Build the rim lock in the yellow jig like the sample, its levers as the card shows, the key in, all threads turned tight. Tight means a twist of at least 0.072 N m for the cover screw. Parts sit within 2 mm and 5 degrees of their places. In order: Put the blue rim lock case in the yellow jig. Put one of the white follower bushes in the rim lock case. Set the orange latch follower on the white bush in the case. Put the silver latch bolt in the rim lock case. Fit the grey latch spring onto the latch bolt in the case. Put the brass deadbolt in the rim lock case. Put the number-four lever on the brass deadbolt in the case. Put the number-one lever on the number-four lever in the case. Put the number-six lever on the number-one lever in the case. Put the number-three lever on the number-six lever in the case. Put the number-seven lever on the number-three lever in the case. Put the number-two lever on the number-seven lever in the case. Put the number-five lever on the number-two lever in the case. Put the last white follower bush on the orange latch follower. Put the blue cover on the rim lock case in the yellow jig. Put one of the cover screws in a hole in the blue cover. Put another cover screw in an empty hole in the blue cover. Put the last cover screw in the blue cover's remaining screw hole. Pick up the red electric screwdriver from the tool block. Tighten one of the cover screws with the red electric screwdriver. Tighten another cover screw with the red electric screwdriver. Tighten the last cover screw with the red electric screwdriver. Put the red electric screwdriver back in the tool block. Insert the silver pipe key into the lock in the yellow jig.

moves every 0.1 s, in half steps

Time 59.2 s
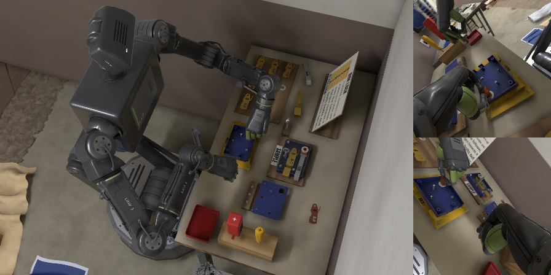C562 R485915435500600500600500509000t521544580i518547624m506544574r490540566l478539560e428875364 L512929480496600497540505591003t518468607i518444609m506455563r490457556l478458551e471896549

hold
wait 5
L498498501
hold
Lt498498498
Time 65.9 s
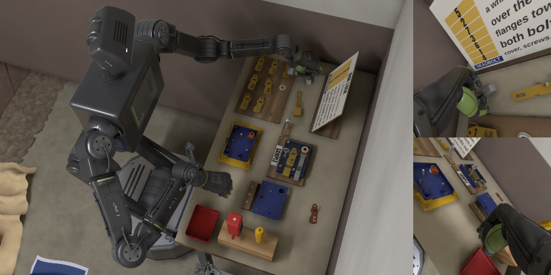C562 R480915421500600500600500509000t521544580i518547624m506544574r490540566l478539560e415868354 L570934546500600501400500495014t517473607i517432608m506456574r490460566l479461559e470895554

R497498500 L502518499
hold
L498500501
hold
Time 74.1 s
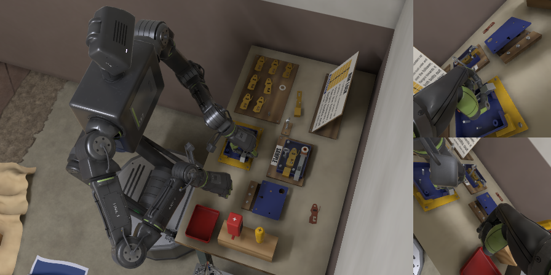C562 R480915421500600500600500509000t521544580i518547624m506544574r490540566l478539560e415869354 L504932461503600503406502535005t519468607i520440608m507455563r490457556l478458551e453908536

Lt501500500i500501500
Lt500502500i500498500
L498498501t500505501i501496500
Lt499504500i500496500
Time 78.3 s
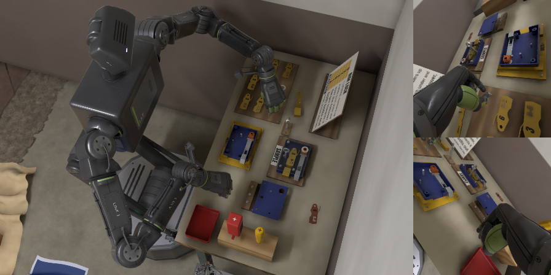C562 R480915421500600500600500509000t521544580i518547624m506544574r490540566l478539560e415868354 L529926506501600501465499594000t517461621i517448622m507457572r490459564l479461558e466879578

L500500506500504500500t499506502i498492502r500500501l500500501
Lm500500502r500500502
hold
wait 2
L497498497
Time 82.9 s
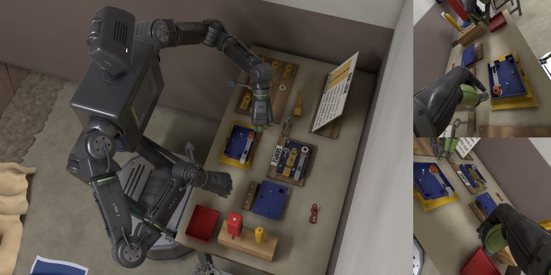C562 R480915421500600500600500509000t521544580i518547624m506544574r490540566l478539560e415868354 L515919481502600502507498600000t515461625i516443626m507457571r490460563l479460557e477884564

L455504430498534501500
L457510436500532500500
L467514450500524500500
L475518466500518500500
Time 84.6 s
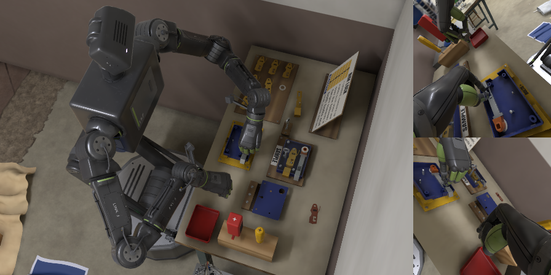C562 R480915421500600500600500509000t521544580i518547624m506544574r490540566l478539560e415868354 L506927465501600501534498594000t516461625i516442626m507456570r490460563l479460557e480889550

L500502503
L501506502499500498500
L500506500
hold
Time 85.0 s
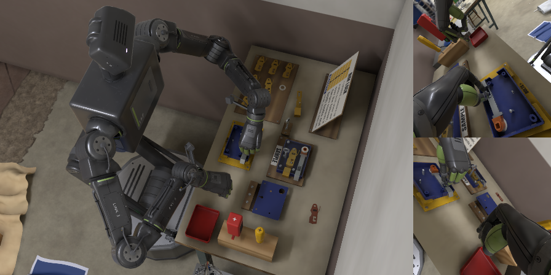C562 R480915421500600500600500509000t521544580i518547624m506544574r490540566l478539560e415868354 L506928465502600501534499594000t516461625i516442626m507456570r490460563l479460557e480889550

L498502501
hold
hold
L497502503
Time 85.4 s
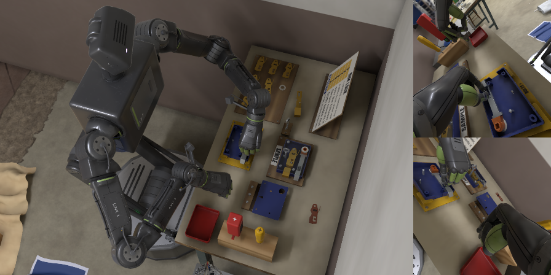C562 R480915421500600500600500509000t521544580i518547624m506544574r490540566l478539560e415868354 L506928465502600501534499594000t516461625i516442626m507456570r490460563l479460557e479890550

hold
L498504501
L500502503t499498499r500499499
L501502504
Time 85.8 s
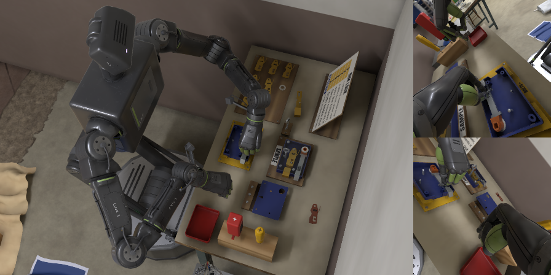C562 R480915421500600500600500509000t521544580i518547624m506544574r490540566l478539560e415868354 L506929465502600501534499594000t516458625i516445625m507457570r490460563l479460557e479890550

hold
Lt500498499
hold
hold
hold
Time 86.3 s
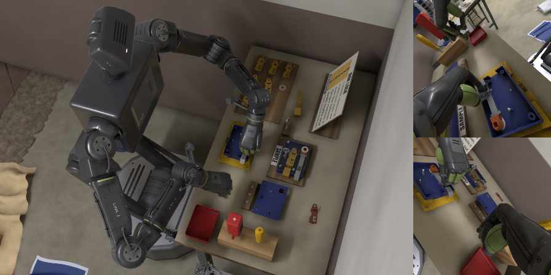C562 R480915421500600500600500509000t521544580i518547624m506544574r490540566l478539560e415868354 L506929466502600501534499594000t515458624i516445625m507457570r490459562l479460557e479890550

hold
L500498500t500495499i501505499
L503498500t500496499i501504499m500500499l500500499
L503496500r500500499
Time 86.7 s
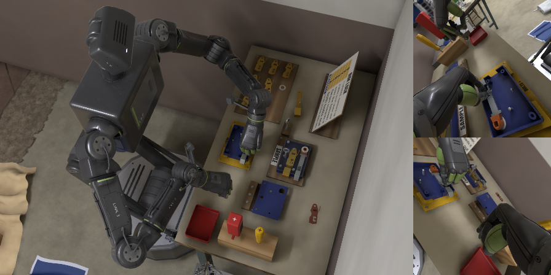C562 R480915421500600500600500509000t521544580i518547624m506544574r490540566l478539560e415868354 L507929466502600501534499594000t515458624i517446625m507457570r490459562l479460556e479890550

L502494499m500500498l500500499
L502490499r500500499
L500488500t501491497i501509497
L500486500t502478490i503521490r500500499l501500499
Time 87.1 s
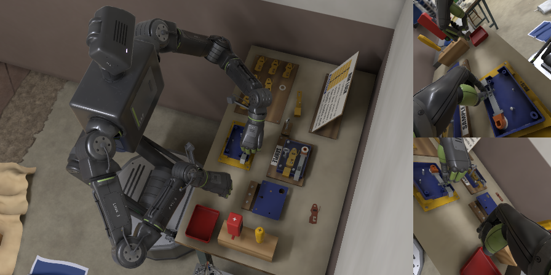C562 R480915421500600500600500509000t521544580i518547624m506544574r490540566l478539560e415868354 L507928465502600501534499594000t515457624i517446625m507457568r490459561l478460556e480889550

L498486501t504467482i506531482m500499498r500499498l500499498
L498490501i506531481m500500497r500500497
Lm500500497r500500497l500499498
Lm500500497r499499497l500499498
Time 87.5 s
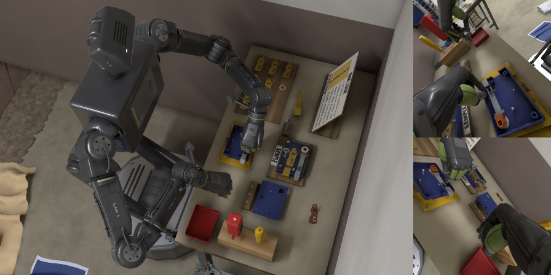C562 R480915421500600500600500509000t521544580i518547624m506544574r490540566l478539560e415868354 L507926465502600501534499594000t512455623i517448625m507456565r490459558l478459553e480889550

Li506530482l500499498
L496498501t506474486i505526485m500500498
L490500506500504500500t505483491i504518491m500500501r500501501l501501501
L485502510500508500500t503501498i501502498m500500504r501502504l501502505
L485506510500508500500t502513500i500490501m500500509r500501505l501503505
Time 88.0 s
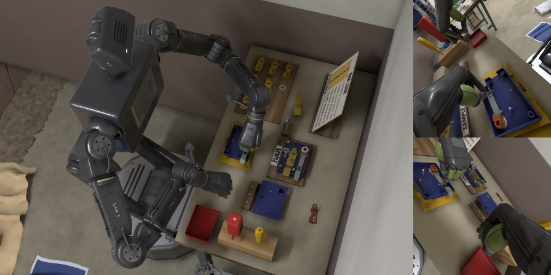C562 R480915421500600500600500509000t521544580i518547624m506544574r490540566l478539560e415868354 L506926466502600501536499593000t513456623i517448625m507456564r490458557l478459552e480889551

L490510506t501514501i500489502r500501504l501502505
L494508502500502500500t500511501l500501504
Lt500505501i499496501m499500503r500500502l500500502
Lt500501501i499500500r500500502l500500502
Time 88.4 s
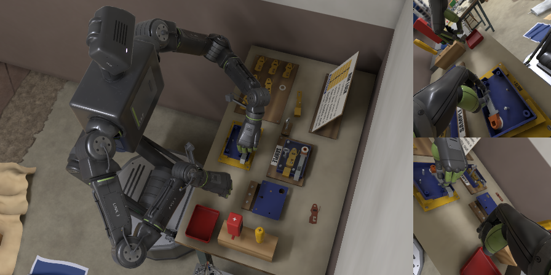C562 R480915421500600500600500509000t521544580i518547624m506544574r490540566l478539560e415868354 L504928467502600501538499592008t514470624i516437626m506456573r490460563l478461559e479889552

Lt501499501r500500502
L498498501r500500502
L498500504500494500500r500500502
L500504506500490500500t500499500
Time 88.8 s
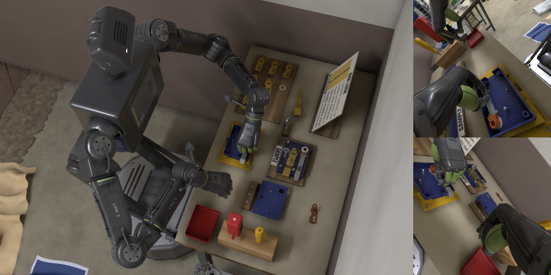C562 R480915421500600500600500509000t521544580i518547624m506544574r490540566l478539560e415868354 L504929467501600501536499593007t515469624i516437626m506456574r490460565l479461560e479889552

L501506504500492500500
L500506503
hold
L498500501
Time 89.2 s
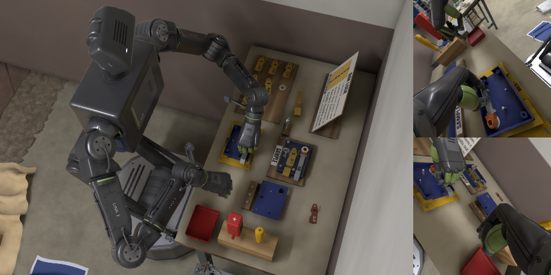C562 R480915421500600500600500509000t521544580i518547624m506544574r490540566l478539560e415868354 L505930468501600501534499594006t515468624i516438626m506456574r490460566l479461560e478890553

hold
Li500501499
hold
Lt500499500
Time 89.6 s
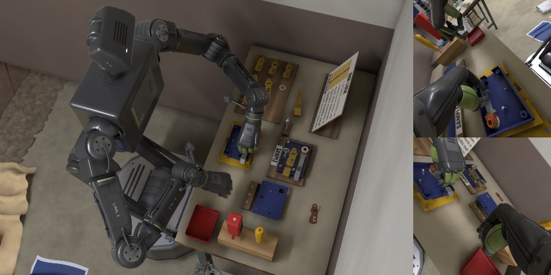C562 R480915421500600500600500509000t521544580i518547624m506544574r490540566l478539560e415868354 L505930468501600501534499594005t515468624i516439625m506456574r490460566l479461560e478890553

hold
Lt501496499i500502500l500500499
Lt501492498i501506498m500500497r500500498l501500498
Lt500501500i500499500m501500500r500500501l501500500
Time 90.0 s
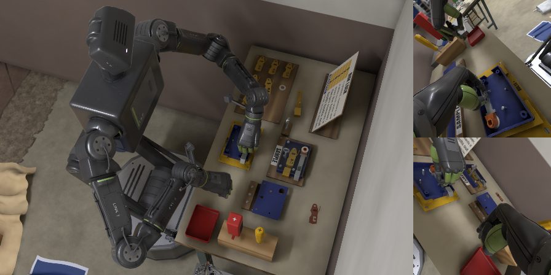C562 R480915421500600500600500509000t521544580i518547624m506544574r490540566l478539560e415868354 L505930468501600501534499594000t516463623i517443624m506456573r490460565l479461559e478890553

Lm500500501r500500501
Li499496501r500500501l500500501
Lt500502501i499499501
L497498503497500497500
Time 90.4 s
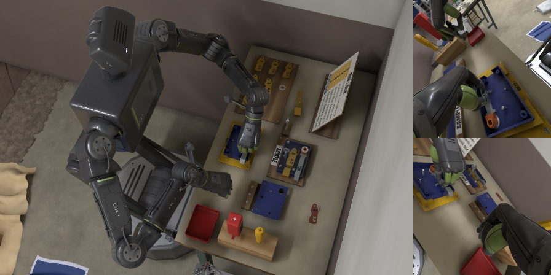C562 R480915421500600500600500509000t521544580i518547624m506544574r490540566l478539560e415868354 L505930468501600501534499594005t515468624i516439625m506456575r490460566l479461560e478890553

L493498504489500491500
L490498506481500485500
L488500508480500483500
L491504508483500486500
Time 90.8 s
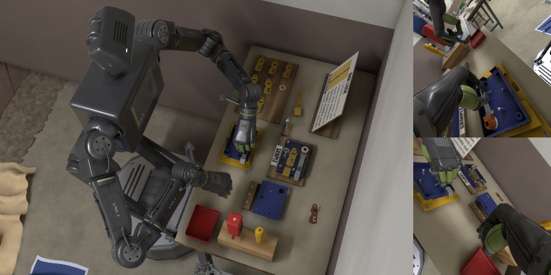C562 R480915421500600500600500509000t521544580i518547624m506544574r490540566l478539560e415868354 L503930468513599488534507594005t515467625i515439626m506456575r490460566l479461560e472891559

L494506505486500491500
L495508504492502494500
L496508501496502495500
Lt501501500
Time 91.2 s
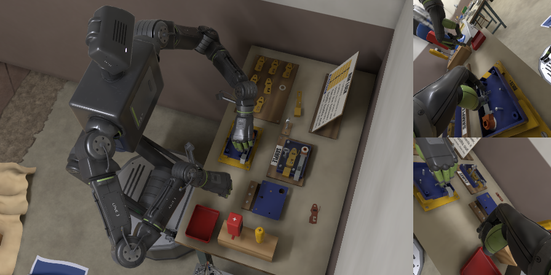C562 R480915421500600500600500509000t521544580i518547624m506544574r490540566l478539560e415868354 L502930469518597483536510593004t514467624i515439626m506456575r490460566l479461560e469891563

hold
Lt502501500
L500506500502498506500
L502502499508494515500
L500500497513492521500
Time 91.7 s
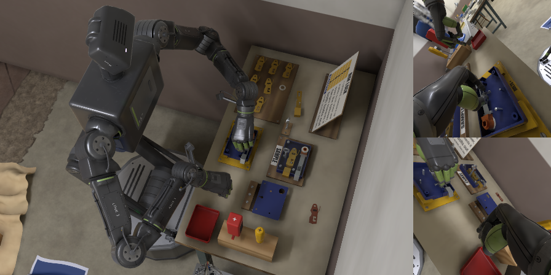C562 R480915421500600500600500509000t521544580i518547624m506544574r490540566l478539560e415868354 L503930469514598485533510594003t514466624i515439626m506456575r490460566l479461560e470891562

L500500497511494519500t502502501
L500502500509496513500
L498502501t499500500
L497502500
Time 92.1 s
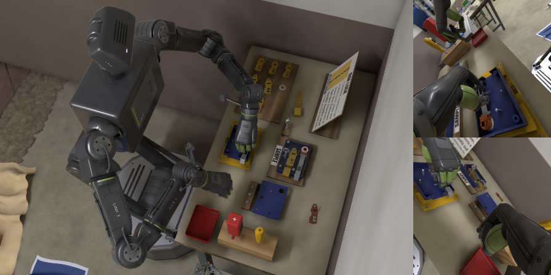C562 R480915421500600500600500509000t521544580i518547624m506544574r490540566l478539560e415868354 L503931469504600492529507596005t516468625i515439626m506456575r490460566l479461560e472891559

L497502500
L500500500
hold
hold
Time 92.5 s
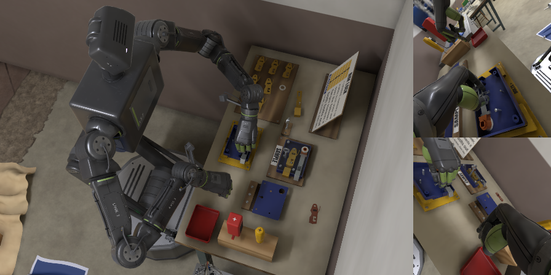C562 R480915421500600500600500509000t521544580i518547624m506544574r490540566l478539560e415868354 L503932469504600492529507596004t515467624i515439626m506456575r490460566l479461560e472891558

L500500500504500499500t500496500i501506500
L500498500506500498500
L499498498504500499500t500496500i501507500
Lt500496500i501507499
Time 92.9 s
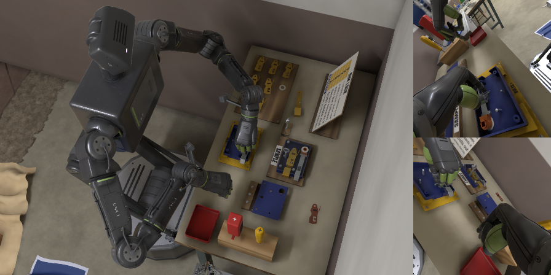C562 R480915421500600500600500509000t521544580i518547624m506544574r490540566l478539560e415868354 L503932469505600495529503596000t515464625i516444626m506456575r490460566l479461560e473891557

L498498501t500498499i501504498m500500499r500500499l500500499
Lm500500498r500500498l500499498
Li500502499m500500497
Lr500499498l500499498
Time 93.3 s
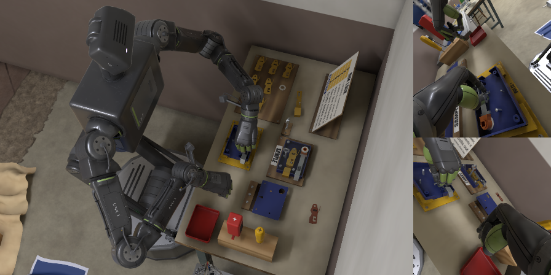C562 R480915421500600500600500509000t521544580i518547624m506544574r490540566l478539560e415868354 L503932469505600495529503596000t515465624i516445626m506456572r490460564l479460558e473891557

hold
L497490500
L496480501500498500500
L498482501498488501500t500497499m500500499r500500499
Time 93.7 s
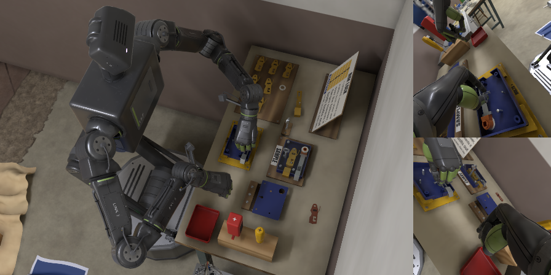C562 R480915421500600500600500509000t521544580i518547624m506544574r490540566l478539560e415868354 L503929469505600495527503596000t515464624i516444626m506456571r490459563l478460557e474890558

L498488501494478502500
L500494500491472505500
L500498500490468506500
L501498502490466506500
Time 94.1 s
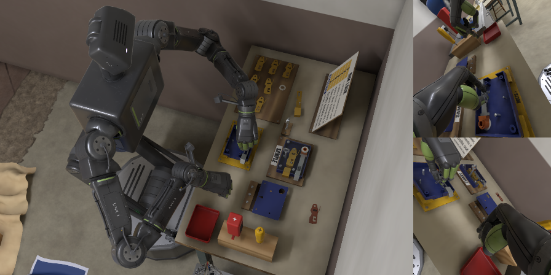C562 R480915421500600500600500509000t521544580i518547624m506544574r490540566l478539560e415868354 L503928468502599489505511599000t515464624i516444626m506456571r490459563l478460557e469892561

L500498500490466506500
L502500499490466506500
L502500499490466506500
L501498502490466506500
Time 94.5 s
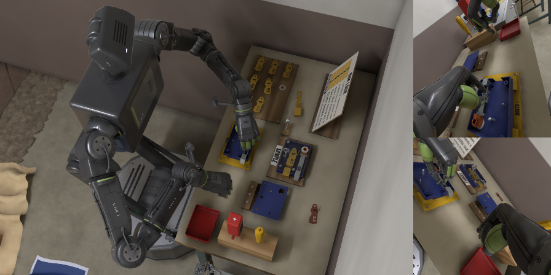C562 R480915421500600500600500509000t521544580i518547624m506544574r490540566l478539560e415868354 L503929468501598482478518596000t515464624i516444626m506456571r490459563l478460557e462894564

L500498500491466505500
L500500500491466505500
L499500498490466506500
L500498500490466506500
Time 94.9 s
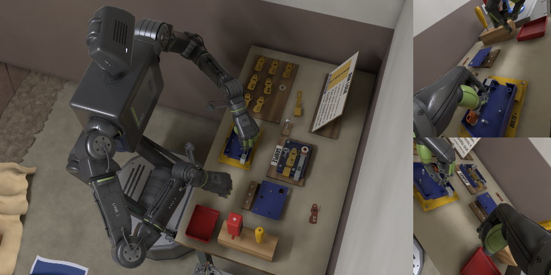C562 R480915421500600500600500509000t521544580i518547624m506544574r490540566l478539560e415868354 L504929467502597475453524585000t515464624i516444626m506456571r490459563l478460557e453899563

L500498500491466505500
L500500500491466505500
L499500498490464506500
L500500500490466506500
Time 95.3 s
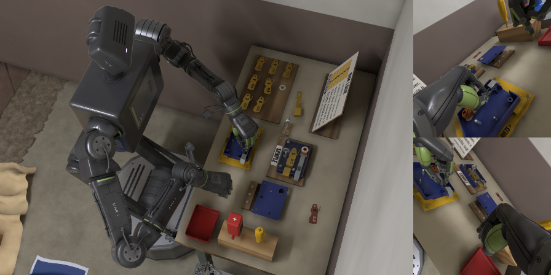C562 R480915421500600500600500509000t521544580i518547624m506544574r490540566l478539560e415868354 L504929467506595468431527568000t515464624i516444626m506456571r490459563l478460557e441904559

L500498500491466505500
L500498500491466505500
L499500498491466505500
L500500500491466505500
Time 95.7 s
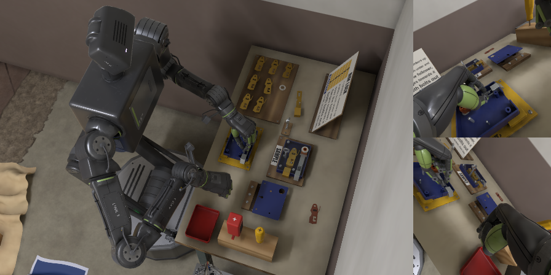C562 R480915421500600500600500509000t521544580i518547624m506544574r490540566l478539560e415868354 L504929466511592463415528545000t515464624i516444626m506456571r490459563l478460557e428909549

L500500500492466507500e448510450
L500500500494474505500
L500498500494482502500e480502480
hold
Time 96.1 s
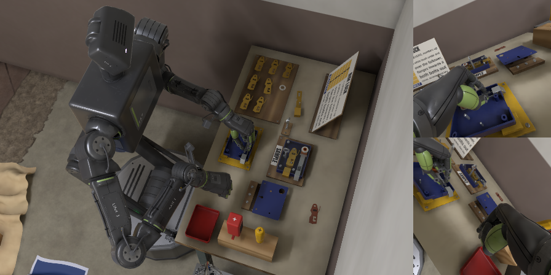C562 R480915421500600500600500509000t521544580i518547624m506544574r490540566l478539560e415868354 L505929466515591461408527528000t515464624i516444626m506456571r490459562l478460557e419910541

hold
L498498501500500500500
hold
Lt501498500i500503499
L499502498498498501500e503500500
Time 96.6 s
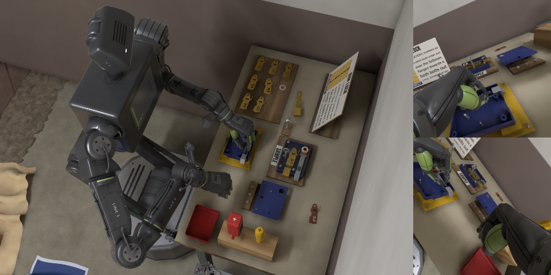C562 R480915421500600500600500509000t521544580i518547624m506544574r490540566l478539560e415868354 L505929466515591461408527528000t515464624i516445626m506456571r490459562l478460557e419910541

L499504496497496503500e505500503
L499504496497498503500e508500509
L497504497497500503500e511498512
L497504497e511498512
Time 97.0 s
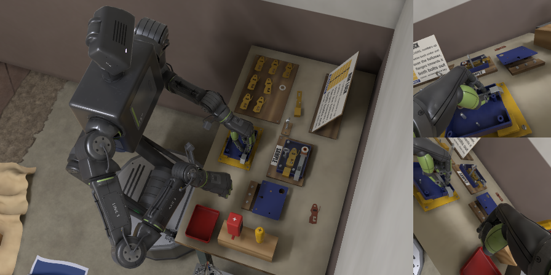C562 R480915421500600500600500509000t521544580i518547624m506544574r490540566l478539560e415868354 L504930465513590459407525526000t515465624i516445626m506456571r490459562l478460557e421910542

L497500497e509498511
L497498497e511500509
L497498497e511500509
L499498498e507500508
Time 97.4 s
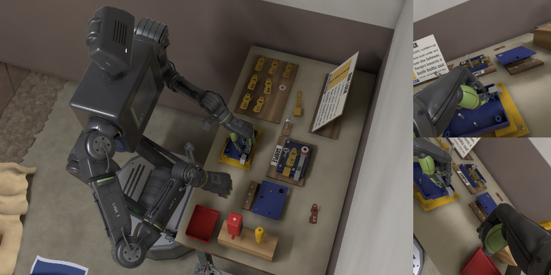C562 R480915421500600500600500509000t521544580i518547624m506544574r490540566l478539560e415868354 L504930464513590459407525526000t515465624i516445626m506456571r490459562l478460557e423910544

hold
L500500503
hold
L500498503
L500498503
L500498503
